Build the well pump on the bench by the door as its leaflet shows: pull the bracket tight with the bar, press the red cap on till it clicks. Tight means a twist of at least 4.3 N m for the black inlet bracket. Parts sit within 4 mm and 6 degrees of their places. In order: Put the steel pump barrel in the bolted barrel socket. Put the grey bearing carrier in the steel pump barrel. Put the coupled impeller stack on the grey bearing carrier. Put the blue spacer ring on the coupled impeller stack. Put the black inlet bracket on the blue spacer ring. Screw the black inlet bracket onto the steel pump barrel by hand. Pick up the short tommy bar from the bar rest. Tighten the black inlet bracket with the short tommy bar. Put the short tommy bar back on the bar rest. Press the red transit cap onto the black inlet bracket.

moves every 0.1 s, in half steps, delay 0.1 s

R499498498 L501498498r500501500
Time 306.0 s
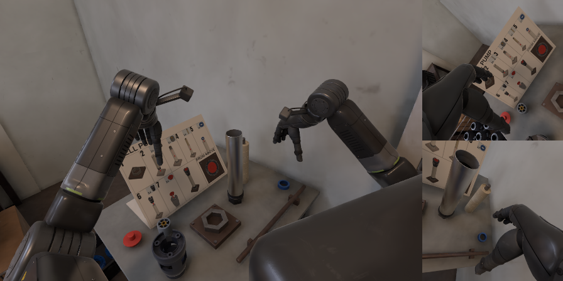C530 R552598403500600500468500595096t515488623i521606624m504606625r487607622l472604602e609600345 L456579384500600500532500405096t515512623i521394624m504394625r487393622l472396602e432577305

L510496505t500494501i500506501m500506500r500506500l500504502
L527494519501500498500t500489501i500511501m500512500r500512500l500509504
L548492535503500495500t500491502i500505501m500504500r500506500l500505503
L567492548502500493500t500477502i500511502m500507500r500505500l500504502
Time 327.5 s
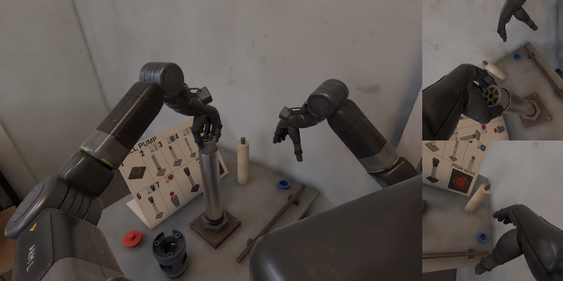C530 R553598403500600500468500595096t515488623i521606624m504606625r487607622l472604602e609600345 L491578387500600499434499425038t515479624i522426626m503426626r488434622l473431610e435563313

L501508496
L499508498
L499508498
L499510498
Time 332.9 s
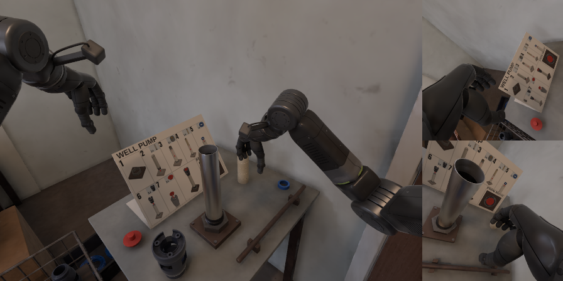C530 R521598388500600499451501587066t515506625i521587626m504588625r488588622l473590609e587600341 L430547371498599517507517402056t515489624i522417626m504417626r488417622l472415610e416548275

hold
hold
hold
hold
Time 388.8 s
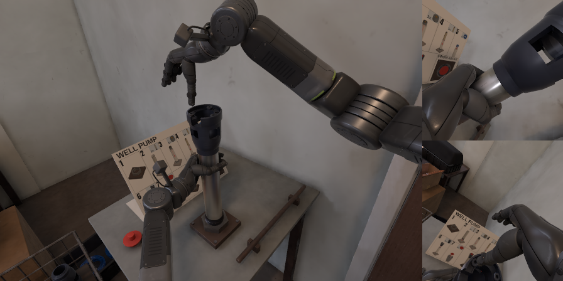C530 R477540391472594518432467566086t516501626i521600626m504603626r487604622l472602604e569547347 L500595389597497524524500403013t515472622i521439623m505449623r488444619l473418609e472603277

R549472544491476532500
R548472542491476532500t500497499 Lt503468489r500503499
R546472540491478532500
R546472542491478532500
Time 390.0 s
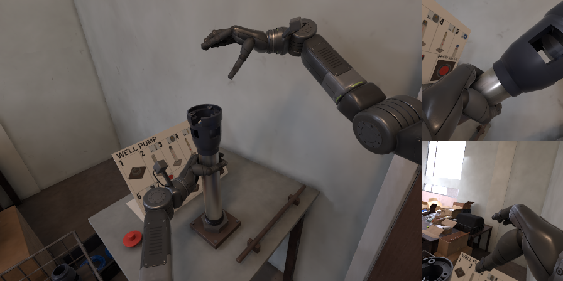C530 R504530414419557485442429541096t515491624i521601626m504603626r487604622l472602604e584557351 L500596390597497524524500403013t516472622i521439623m505449623r488444619l473418609e472603277

R551600476527516521500
R545606469531518518500
R540606467529520514500
R538608466529522512500
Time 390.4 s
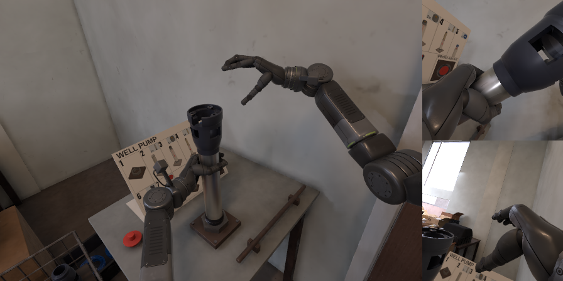C530 R515549412411545502458415532096t515491624i521601626m504603626r487603622l472602604e592585342 L500596390597497524524500403013t516472622i521439623m505449623r488444619l473418609e472603277

R538610466528522510500
R538610466526520509500e515588414
R536608466520520504500e528572420
R531608463514520498500e532560421
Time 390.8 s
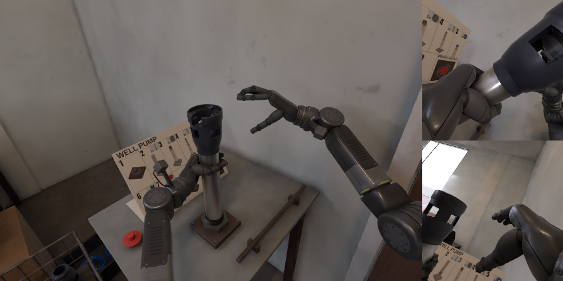C530 R523570407410536524469407520096t515491624i521601626m504603626r487604622l472602604e596606326 L500596390597497524524500403013t516472622i521439623m505449623r488444619l473418609e472603277

R528606462506520494500e527550423
R526606461498518488500e525544423
R523604459490518480500
R522596462484516476500
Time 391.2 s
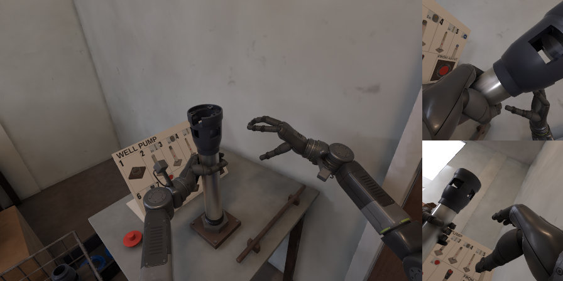C530 R529592400415537538468407519096t515490624i521601626m504603626r487603622l472602604e602617310 L500596390597497524524500403013t516472622i521439623m505449623r488444619l473418609e472602277

R518586463479514473500
R515580466475514472500
R511576467475514472500
R511576467475514472500
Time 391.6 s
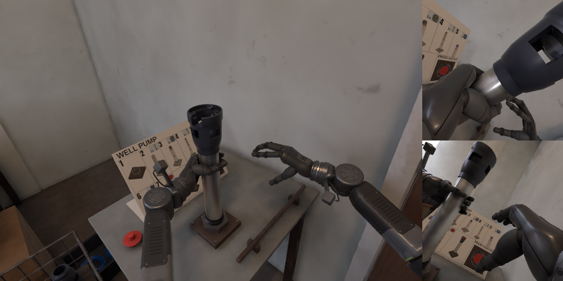C530 R533611393428557540455418535096t515490624i521601626m504603626r487603622l472602604e612621300 L500596390597497524524500403013t516472622i521439623m505449623r488444619l473418609e472602277

R511578467475512472500
R512582469475512474500
R509590474478510477500e483512465
R507586481486508483500 Lr500502500
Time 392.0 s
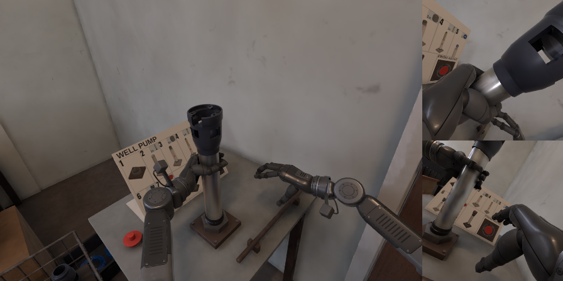C530 R536628387443575534446435553096t515490624i521601626m504603626r487604622l472602604e616622294 L500596390597497524524500403013t516472622i521439623m505449623r488444619l473418609e472602277

R503572489493504492500
R501544496497502497500
R501520498
hold
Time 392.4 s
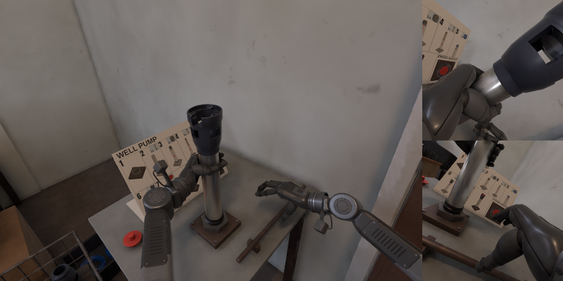C530 R537643385450581531443442559096t515490624i521601626m504603626r487603622l472602604e614623290 L500596390597497524524500403013t516472622i521439623m505449623r487443620l473418609e472602277

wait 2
Lr501504499l499500500
hold
R498496499
R496496499
hold
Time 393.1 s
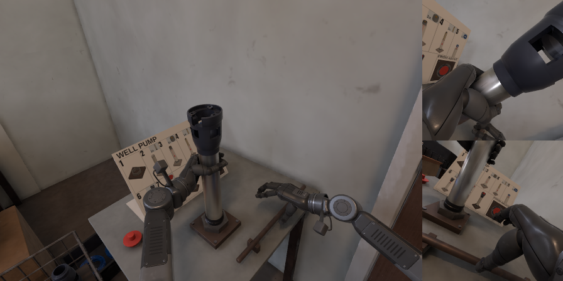C530 R537643385450581531443443559096t515490624i521601626m504603626r487604622l472602604e614623290 L500596390597497524524500403013t516472622i521439623m505449623r488443620l472418609e472602277

hold
hold
Rt505503501i500505498
Rt531521502i501515494m500509499r500503499l500501500
Rt555550490i504532482m500520496r499514496l497505497
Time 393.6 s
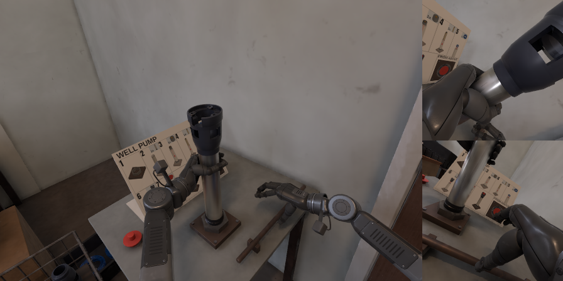C530 R537643385450581531443443559096t519492624i521601626m504604626r487604622l472602603e613623290 L500596390597497524524500403013t516472622i521439623m505449623r488443620l472418609e472602277

Rt552576470i505537475m500540484r498523491l493512491
Rt518586454i504528477m501538480r496532481l490518485
Rt487567460m501520487r496527480l491518483
Rm500509491l494511488 Lt503467489i499514496l501500500
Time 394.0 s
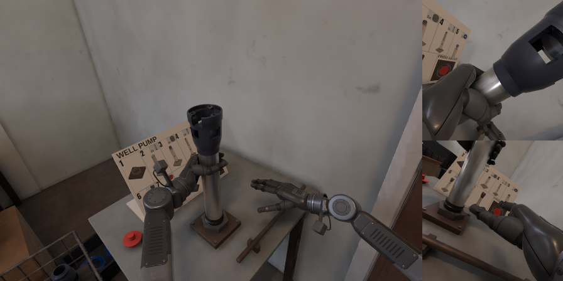C530 R537643385450581531443443559047t577580588i526638604m504647609r484634608l465615595e613623290 L500596390597497524524500403013t516472622i521439623m505449623r488443620l472418609e472602277

Rt488511494i501503496m500503496l497506492
Rt497502500i500485508m500494505r500498502l499500499
Rt502497502i498461512m500468515r502479513l501491508
Rt501497504i497449504m500446511r503455515l504472514
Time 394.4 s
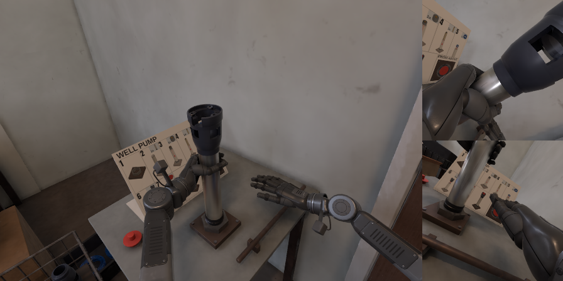C530 R537643385450581531443443559022t560601576i526631608m504645609r483642600l460622586e613623290 L500596390597497524524500403013t516473622i521439623m505449623r488443620l473417609e472602277

Rt502497503i498461495m500451500r503447504l507456508
Rt503497502m500470494r502459494l506462498
Rt502498501i500493496r501479493l503477494
Rt502498501i500497497m500493497r501492497
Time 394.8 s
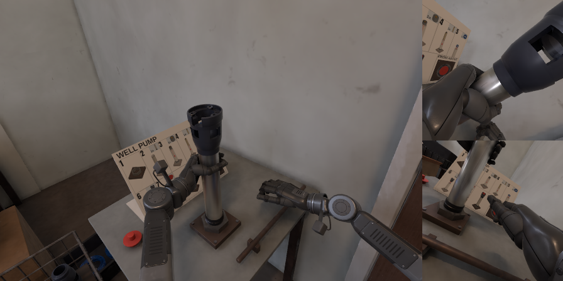C530 R537643385450581531443443559000t563598579i523583607m504589614r486583608l468575595e613623290 L500596390597497524524500403013t516472622i521439623m505449623r488443620l473417609e472602277

Ri500498498l501495497
R499510498t501499500
R499530498
R501550498502498499500
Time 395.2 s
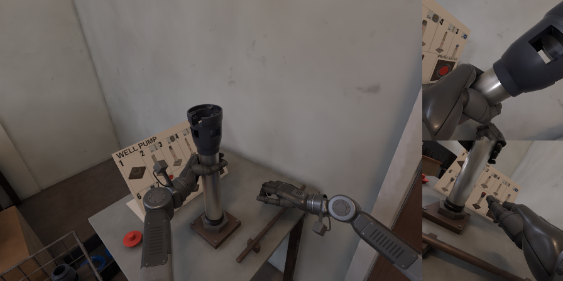C530 R537645385450581531443443559000t564596580i523581605m504584611r487578606l469569591e613623290 L500596390597497524524500403013t516472622i521439623m505449623r488443620l473417609e472602277

R501562498
R502566499
R500568500e489502505
R501562498e484504501
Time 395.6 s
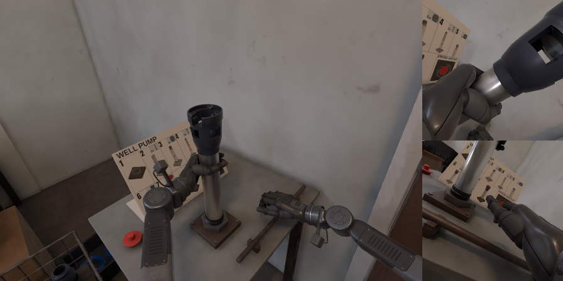C530 R537657385450581531443442558000t564596580i523581605m504584611r487578606l468568591e615623292 L500596390597497524524500403013t516472622i521439623m505449623r488443620l473417609e472602277

R504550493
R509538487
R512526484 Lm500503499
R512516486
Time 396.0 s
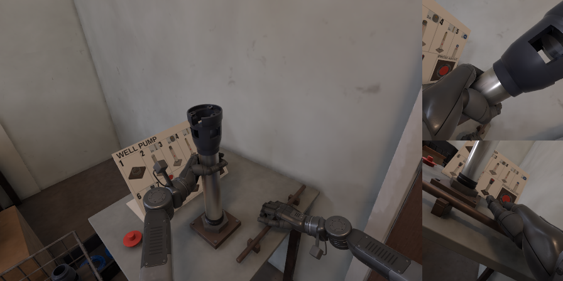C530 R538667384450581531443442558000t564596580i523581605m504584611r487578606l468568591e612623291 L500596390597497524524500403013t516472622i521439623m505449623r488443620l473418609e472602277

R508506491
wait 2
Rl500499500
Ri500492497m500492496r500492496
Ri499487493m500486492r501486492
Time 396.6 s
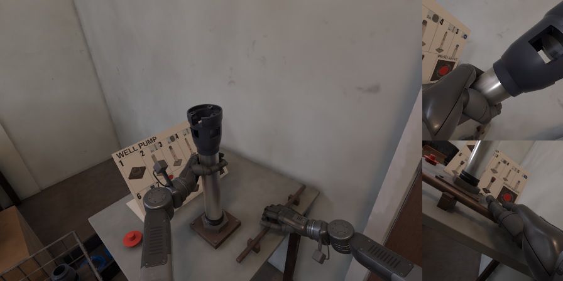C530 R539669383450581531442443558000t564596580i523581605m504584611r487578606l468569591e613624289 L500596390597497524524500403014t516472622i521439623m505449623r488443620l473418609e472602277

Ri499487493m500486492r501487492
Ri500489491m501488491r500489491
Ri500500501m501489490r500490490
Ri500503502m500491489r500491490
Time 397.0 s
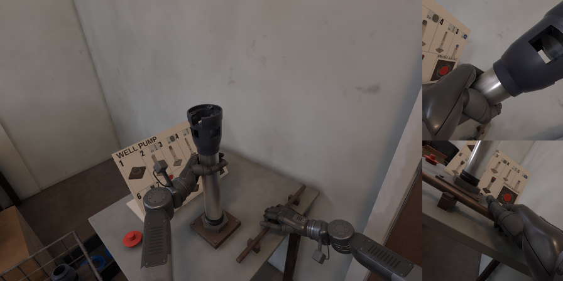C530 R539669383450581531442443558000t564596580i522566597m505568601r488563596l468569591e613624289 L500596390597497524524500403014t516472622i521439623m505449623r488443620l473418609e472602277

Rm500492489r500493489
Rm500494489r500494489
Ri500497498m500499499r500499499l501495496
Rt498501500m500499498r500499498
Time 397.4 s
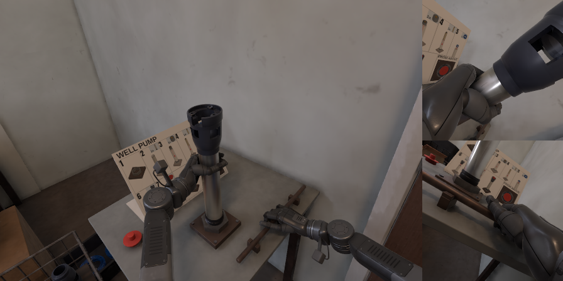C530 R539669383450581530442443558000t564596580i523569599m505556587r488554584l468568591e612624290 L500596390597497524524500403014t516472622i521439623m505449623r488443620l473418609e472602277

Rt497501500i500496497m500499498r500499498l501495496
Rt496502499i500495496r500498497l500496498
Rt496502499i500495495m500498496r500498496l500496497
R503488497t496502499i500495495m500498496l500496497
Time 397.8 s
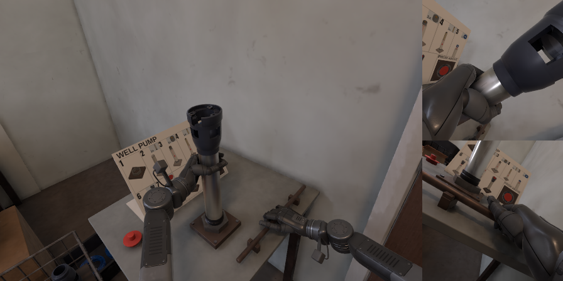C530 R539669383450581530442443558000t561597579i522564596m505555585r488553582l469563587e612624290 L500596390597497524524500403014t516472622i521439623m505449623r488443620l473418609e472603277

R503484497t496502499i500496496m500498496l501496498
R505476496t496501499m500498496r500498497
R505468494i500497497m500499496
R503458495i500497497m500499496r500499497l500498499
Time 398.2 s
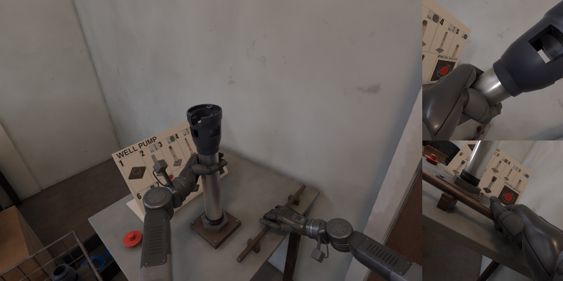C530 R539668383450582529442444559000t556599578i522559591m505552580r488551579l470559585e613624290 L500596390597497524524500403014t516472622i521438623m505449623r488443620l473418609e472603277

R498450499t499501500i500497496m500499496r500499497
R498432499502498501500i500497496m500499496r500499497l500498499
R498422492503494503500i500497496m500499496r500499497l500498499
R495420485502488508500i500498496m500499496r500499497
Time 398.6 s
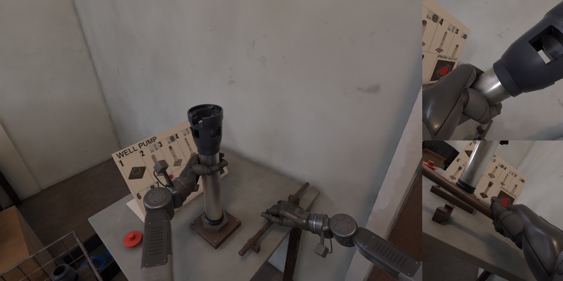C530 R539658382449581530442442558000t555600578i522555587m505550575r488549575l470557585e619623289 L500596390597497524524500403014t516472622i521438623m505449623r488443620l473418609e472602277

R493428477502484512500i500498496m500499496r500499497l500498499
R490436476502480514500i500498496m500500496r500499497l501498499
R489442476504480513500i500498496m500500496r500499497
R489446476504480511500t502498501i500498496m500500496r500500497l500498499
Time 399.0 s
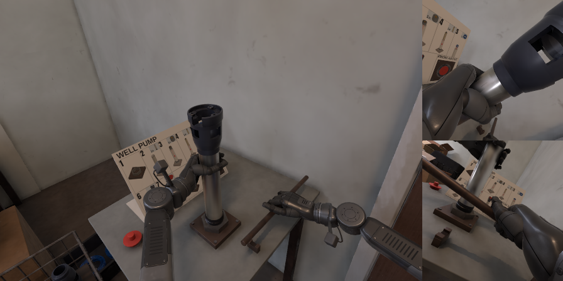C530 R538646379441576526442437552000t554601578i522552583m505549571r488547572l470555584e622622290 L500596390597497524524500403014t516472622i521438623m505449623r488443620l473418609e472602277

R489448476502480512500t504498501i500498496m500500496r500500497l500498499
R490448476502480514500t507497502i500499496m500500496r500500497l500498499
R490448476502480514500t509496502i500499496r500500497l500499498
R489448476502480512500i500499496m500500497r500500497l500499498
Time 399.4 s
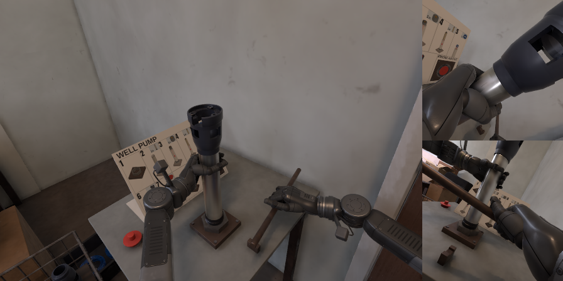C530 R535637374431570518441431543000t558599578i522550578m505548567r488546568l470552582e624621291 L500596390597497524524500403014t516472622i521438623m505449623r488443620l473418609e472602277

R488448474504480511500i500499496m500500497r500500497l500499498
R490450474504480511500i500499496m500500497r500500497
R489450472502480514500i500499496m500501497r500500497l500499498
R489452470502478514500i500499496m500501497r500500497
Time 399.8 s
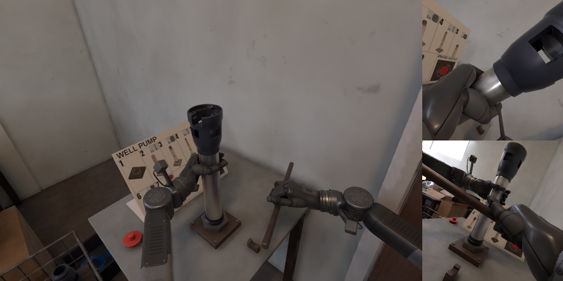C530 R533627369423563509443425534000t563597579i522548574m505547564r488546564l470551580e623621293 L500596390597497524524500403014t516472622i521438623m505449623r488443620l473418609e472602277

R491456469502480512500i500499496m500501497r500500497l500499498
R494470479502488506500m500501497
Ri500500496m500501497r500501497l501499498
Ri500500496m500501497
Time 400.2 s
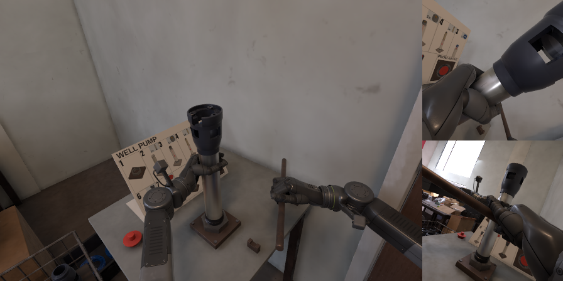C530 R531619364417556500446420526000t563597579i522546571m505547561r488545561l470550578e622621294 L500596390597497524524500403014t516472622i521438623m505449623r488443620l473418609e472602277

Rm500501497r500501498
Ri500500496m500501497r499501498l500499498
Rm500501497r499501498
R501492496502498499500i500500496m500501497r500501498
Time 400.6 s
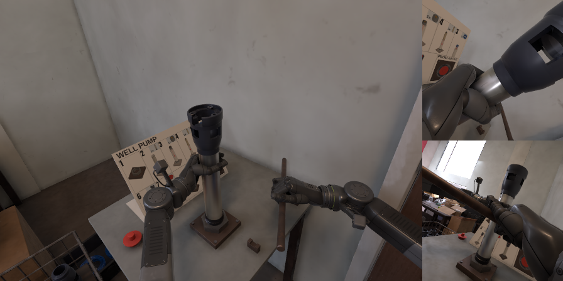C530 R530619364417556500446420526000t564596579i522545567m505546559r488545558l471549576e622621294 L500596390597497524524500403014t516472622i521438623m505449623r488443620l473418609e472602277

R497480484503492503500m500501497r500501498l500499498
R494466473502484508500i501500497m500501497r500501498
R491458463503480510500i501500497m500501497r500501498
R490458461504480511500i500500497m500501497r500501498l500499498
